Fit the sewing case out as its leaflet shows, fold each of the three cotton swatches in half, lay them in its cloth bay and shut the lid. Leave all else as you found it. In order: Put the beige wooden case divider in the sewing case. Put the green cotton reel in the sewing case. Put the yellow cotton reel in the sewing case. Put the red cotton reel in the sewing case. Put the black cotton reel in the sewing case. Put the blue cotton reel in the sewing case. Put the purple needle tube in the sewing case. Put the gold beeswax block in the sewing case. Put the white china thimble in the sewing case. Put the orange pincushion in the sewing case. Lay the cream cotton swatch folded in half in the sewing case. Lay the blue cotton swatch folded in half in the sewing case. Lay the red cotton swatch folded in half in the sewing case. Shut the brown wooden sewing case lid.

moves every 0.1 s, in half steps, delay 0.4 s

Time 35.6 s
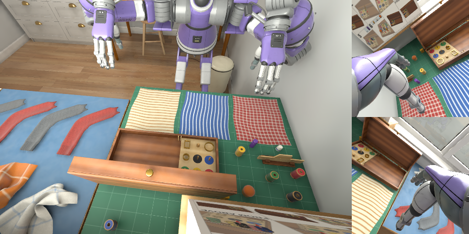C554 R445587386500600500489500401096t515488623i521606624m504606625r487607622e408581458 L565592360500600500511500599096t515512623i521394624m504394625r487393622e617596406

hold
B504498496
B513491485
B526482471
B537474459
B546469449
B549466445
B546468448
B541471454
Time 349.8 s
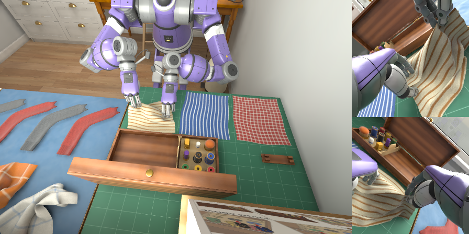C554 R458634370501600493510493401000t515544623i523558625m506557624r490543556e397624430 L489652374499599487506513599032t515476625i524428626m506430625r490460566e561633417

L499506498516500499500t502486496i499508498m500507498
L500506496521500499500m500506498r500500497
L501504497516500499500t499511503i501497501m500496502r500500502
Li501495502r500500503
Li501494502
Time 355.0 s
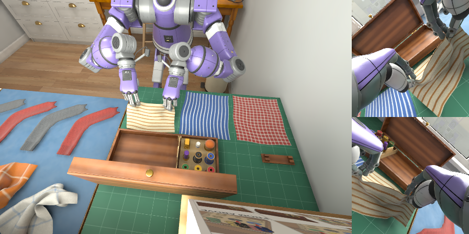C554 R457628368501600490508490401000t515544623i523558625m506557624r490543556e398621428 L493635367497600491525509596000t515457622i523445625m506446623r490457556e566623412

R498472482 L503456472496502500500
R498474482497500499500 L504460473
R498476482 L503464475498500501500
R497484485 L501474480498500501500
R498488489 L502480484
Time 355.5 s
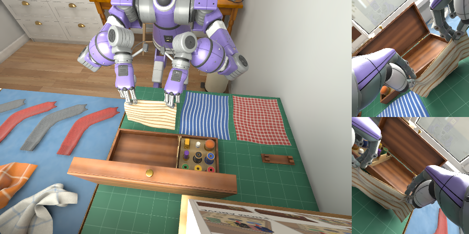C554 R457620363501599487507487401000t515544623i523558625m506557624r490543556e400616424 L495623360496599488527512595000t515457622i523445625m506446623r490457556e565617408

R498494494 L502488492
L501496497
hold
hold
hold
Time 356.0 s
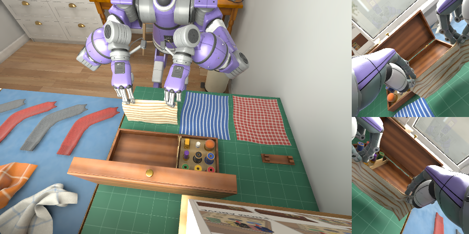C554 R456616359501599486507486401000t515544623i523558625m506557624r490543556e401614422 L495615355496599487528513595000t516457622i523445625m506446623r490457556e563613406

R498500501
L500500500
hold
R500500500
hold
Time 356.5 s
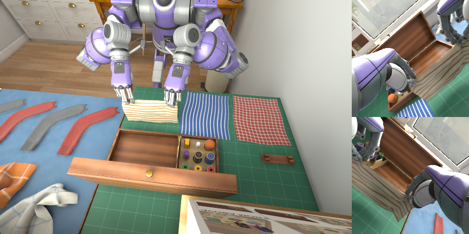C554 R456615359501599486507486401000t515544623i523558625m506557624r490543556e401614422 L495615355496599487528514595000t516457622i523445625m506446623r490457556e563613406

hold
hold
hold
hold
R497504488497502499500 L500504488498500501500
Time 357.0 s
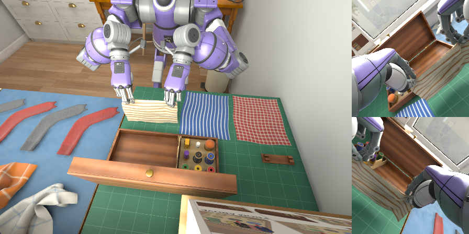C554 R456615359501599486507486401000t515544623i523558625m506557624r490543556e401614422 L495615355496599487528514595000t516457622i523445625m506446623r490457556e563613406

R495510474 L497510473e500498500
R494518461497500499500 L494518461497500499500e497500499
R493522452 L493522452496500500500
R493526449496500500500 L493526449496500500500
R493526449 L495526448496500500500
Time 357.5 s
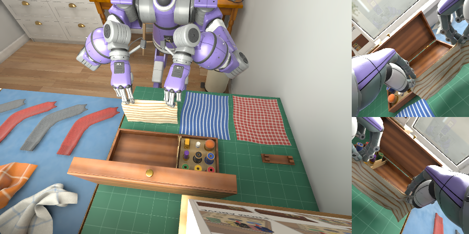C554 R456616357501599485506485401000t515544623i523558625m506557624r490543556e401614422 L495616353496599486528514595000t516457622i523445625m506446623r490457556e563613405

R493528449496500500500 L495528448497500502500
R493526449494500499500 L495528448495500503500
R493530449494500499500 L495530448
R492530451 L495530451496500500500
R493532449496500500500e510500493 L495532451496500500500
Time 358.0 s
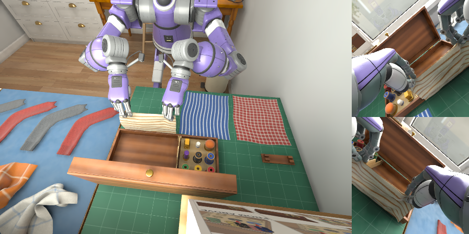C554 R454622345501599483506483402000t515544623i523558625m506557624r490543556e404616421 L493622341495599484528517595000t516457622i523445625m506446623r490457556e560614405

R495532451 L495534451496500500500
R493534452494500499500 L495534451494500502500
R494532454493500500500 L496532453494500502500
R494534454 L497536454494500502500
R494536454496500500500 L496536453
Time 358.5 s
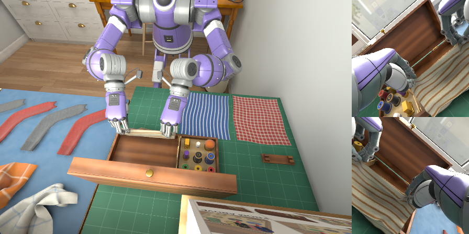C554 R453630332501598480506480402000t515544623i523558625m506557624r490543556e408616420 L492630328494598481527520594000t516457622i523445625m506446623r490457556e555616404

R495538456 L495538456
R494540458497500499500 L494538458
R495538463 L497538462
R495536467 L497536466
R496528476 L498528478
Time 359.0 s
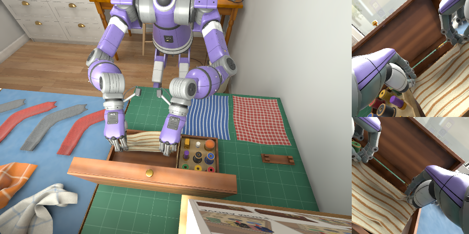C554 R452639319501597477506477403000t515544623i523558625m506557624r490543556e414617417 L490639315493597478527523593000t516457622i523445625m506446623r490457556e548617403

R497522485 L497522485
R497512492 L500512493
L501504497
hold
hold
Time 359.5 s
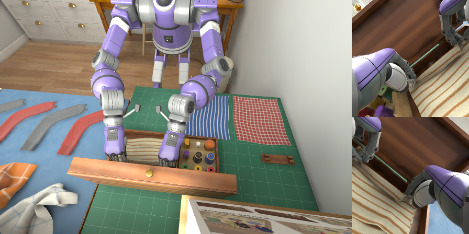C554 R451648311502597476506476403000t515544623i523558625m506556624r490543556e420617415 L489647307493597478527523593000t516457622i523445625m506446623r490457556e541617402

R500492504503500501500 L500490504e509490496
R501484509506500501500 L501480509503500498500e509486496
R503472512506500501500 L501466513506500498500
R501468516507500500500 L502460518509500499500
R502464518509500499500 L503456519508500497500
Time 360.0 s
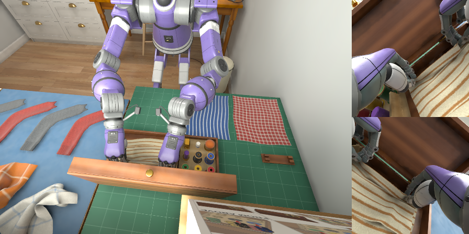C554 R451648311502597476506476403000t515544623i523558625m506557624r490543556e420616415 L489648307493597477527524593000t516457622i523445625m506446623r490457556e542616402

R502466518510500501500 L504458521508502497500
R501466521508500502500 L502458522508502497500
R502466522507500500500 L504460524508500497500
R501468523507500500500 L503460527508500497500
R502472525507500500500 L504464528508500497500
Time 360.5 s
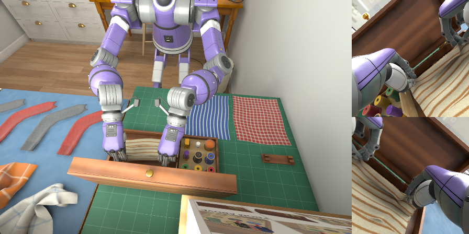C554 R451640315501599483506483402000t515544623i523558625m506557624r490543556e418613414 L490638311495598483528518594000t516457622i523445625m506446623r490457556e544612400

R503474527510500501500 L505466530508500497500
R504476528510500501500e489484498 L505468533508500497500t501490496
R503480531510500501500 L505474537509500499500
R503490534510500501500 L504482540511500498500
R505498533510500501500 L503492538509500496500
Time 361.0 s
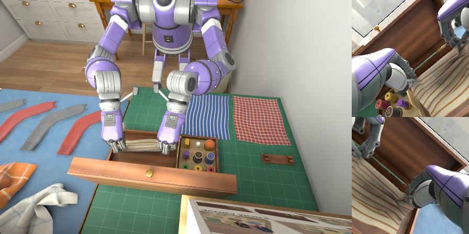C554 R452632322501599489506489401000t515544623i523558625m506557624r490543556e416611414 L491628319497599490528511595000t516457622i523444625m506446623r490457556e547609400

R502504529508500502500 L504500536509500496500
R501506523507500500500 L504506528508500497500e514498503
R501506516 L503504519506500498500e511498502
R501504509503500501500 L502502511
hold
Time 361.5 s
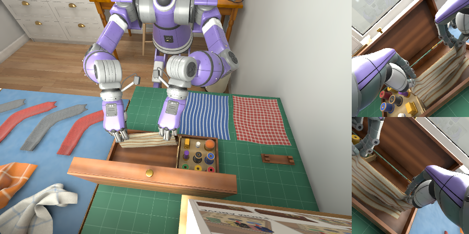C554 R453630330500600497506497400000t515544623i523558625m506556624r490543556e413610415 L492625329499600497528503596000t516457622i523444625m506446623r490457556e550608400

hold
hold
Li499507497
hold
hold
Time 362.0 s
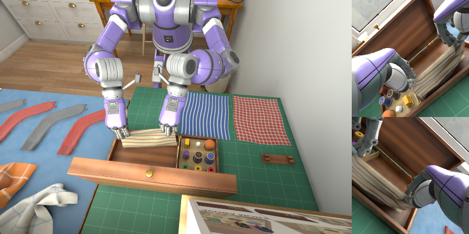C554 R453631333500600499506499400000t515544623i523558625m506556624r490543556e412610415 L492625332500600500528500596000t516457622i523444625m506446623r490457556e551608400

hold
hold
hold
hold
hold
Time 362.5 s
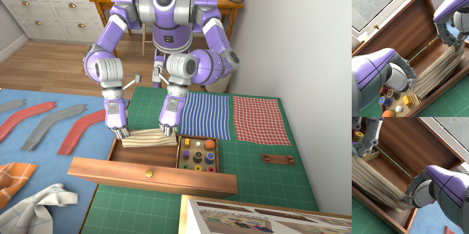C554 R453631333500600500506500400000t515544623i523558625m506556624r490543556e412610415 L492625332500600500528500596000t516457622i524444625m506446623r490457556e551608400

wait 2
R500496500 L500496500
R500492500 L500494500
R498484501 L501488502
R499482503 L501486502
R500484507 L500488504
R502488511 L502492506
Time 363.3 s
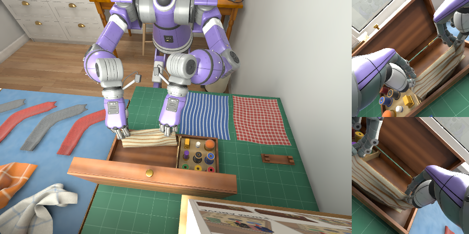C554 R453630333500600499506500400000t515544623i523558625m506556624r490543556e413610415 L492625332500600500528500596000t516457622i524444625m506446623r490457556e551608400

R500494512 L503496508
R501498509 L502500506
L500502504
R498502501
hold
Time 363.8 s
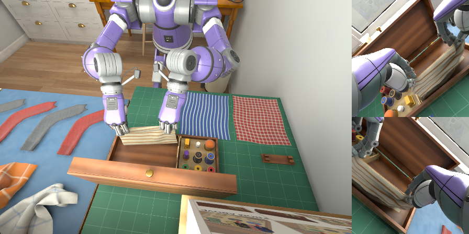C554 R453626334500600499506499400000t515544623i523558625m506556624r490543556e412609415 L492622333500600500528500596000t516457622i524444625m506446623r490457556e551607400

hold
hold
hold
hold
hold
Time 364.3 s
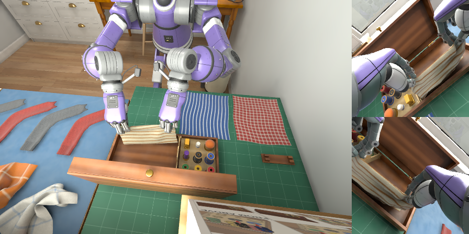C554 R453627335500600499506499400000t515544623i523558625m506556624r490543556e411609415 L492622334500600500528500596000t516457622i524444625m506446623r490457556e552607400

R500506500 L500506500
R499512498 L502516499
R500522496 L501526494
R498526494 L501528490
R499526491 L497530485
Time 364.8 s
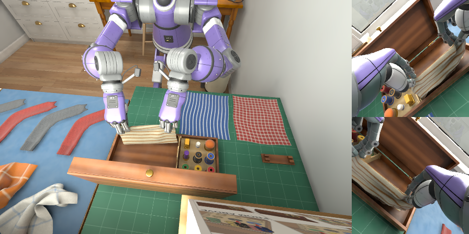C554 R453627335500600499506499400000t515544623i523558625m506556624r490543556e411609415 L492622334500600500528500596000t516457622i524444625m506446623r490457556e552607400

R499522487 L498528482
R498522482502500499500 L499526479502500499500
R498522482 L498524478
R497520481503500501500 L496522476503500501500
R495520482503500501500 L496522476
